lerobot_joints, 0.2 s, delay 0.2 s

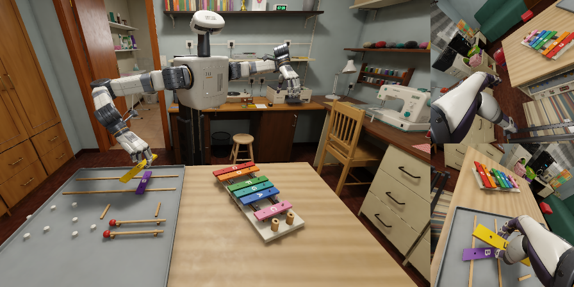R joints 101 132 -109 118 104 -57 -40, 254 -517 112, -3 4 -100, 94 35 -1, 26, tips 15 26 124, 24 66 126, 6 67 125, -10 42 56, -22 42 51. L joints 98 68 -76 129 -95 75 -144, 450 201 309, 0 0 -100, -88 48 0, 96, tips 15 12 123, 21 -106 124, 4 -106 125, -13 -107 122, -28 -104 102. Torso joints 710. Base. Camera 935 -762 533, -65 62 -45, 69 72 -1
{"right_j1.pos": 101.0, "right_j2.pos": 132.2, "right_j3.pos": -108.6, "right_j4.pos": 118.2, "right_j5.pos": 103.6, "right_j6.pos": -56.6, "right_j7.pos": -40.4, "right_grip.pos": 27, "right_thumb_x.pos": 14.5, "right_thumb_y.pos": 26.2, "right_thumb_z.pos": 124.3, "right_index_x.pos": 24.3, "right_index_y.pos": 66.2, "right_index_z.pos": 125.6, "right_middle_x.pos": 6.1, "right_middle_y.pos": 67.3, "right_middle_z.pos": 125.4, "right_ring_x.pos": -10.4, "right_ring_y.pos": 42.3, "right_ring_z.pos": 55.8, "right_little_x.pos": -22.2, "right_little_y.pos": 41.7, "right_little_z.pos": 50.7, "left_j1.pos": 98.3, "left_j2.pos": 67.7, "left_j3.pos": -75.6, "left_j4.pos": 129.4, "left_j5.pos": -94.6, "left_j6.pos": 74.6, "left_j7.pos": -144.2, "left_grip.pos": 100, "left_thumb_x.pos": 15.0, "left_thumb_y.pos": 12.0, "left_thumb_z.pos": 123.1, "left_index_x.pos": 21.1, "left_index_y.pos": -105.6, "left_index_z.pos": 124.2, "left_middle_x.pos": 4.0, "left_middle_y.pos": -106.2, "left_middle_z.pos": 125.3, "left_ring_x.pos": -12.6, "left_ring_y.pos": -106.9, "left_ring_z.pos": 121.5, "left_little_x.pos": -28.2, "left_little_y.pos": -104.4, "left_little_z.pos": 102.2, "t1.pos": 709.7, "forward.pos": 0.0, "left.pos": 0.0, "turn_left.pos": 0.0}

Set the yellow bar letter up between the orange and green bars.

{"right_j1.pos": 99.3, "right_j2.pos": 119.8, "right_j3.pos": -112.6, "right_j4.pos": 129.3, "right_j5.pos": 80.4, "right_j6.pos": -45.3, "right_j7.pos": 1.1, "right_grip.pos": 11, "right_thumb_x.pos": 15.8, "right_thumb_y.pos": 38.3, "right_thumb_z.pos": 121.5, "right_index_x.pos": 22.5, "right_index_y.pos": 60.3, "right_index_z.pos": 124.5, "right_middle_x.pos": 5.6, "right_middle_y.pos": 62.1, "right_middle_z.pos": 123.0, "right_ring_x.pos": -10.6, "right_ring_y.pos": 42.5, "right_ring_z.pos": 55.6, "right_little_x.pos": -21.8, "right_little_y.pos": 41.7, "right_little_z.pos": 50.6, "left_j1.pos": 98.4, "left_j2.pos": 67.6, "left_j3.pos": -75.5, "left_j4.pos": 129.3, "left_j5.pos": -94.5, "left_j6.pos": 74.6, "left_j7.pos": -144.2, "left_grip.pos": 100, "left_thumb_x.pos": 15.0, "left_thumb_y.pos": 12.0, "left_thumb_z.pos": 123.1, "left_index_x.pos": 21.1, "left_index_y.pos": -105.6, "left_index_z.pos": 124.2, "left_middle_x.pos": 4.0, "left_middle_y.pos": -106.2, "left_middle_z.pos": 125.3, "left_ring_x.pos": -12.6, "left_ring_y.pos": -106.9, "left_ring_z.pos": 121.5, "left_little_x.pos": -28.2, "left_little_y.pos": -104.4, "left_little_z.pos": 102.2, "t1.pos": 708.5, "forward.pos": -0.1, "left.pos": -0.1, "turn_left.pos": 0.0}
